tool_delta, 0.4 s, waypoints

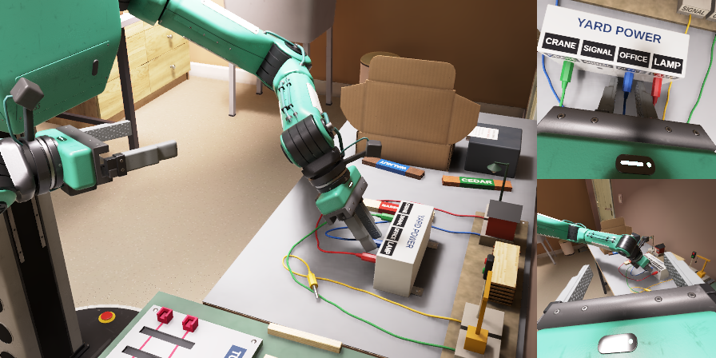R -166 328 697, 77 7 64, 64 -10 -76, 110. L 177 595 850, 55 81 -22, -39 2 -92, 28. Camera 645, 0 49 87, 100 1 0

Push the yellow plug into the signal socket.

R500500500 L503509471494499508500
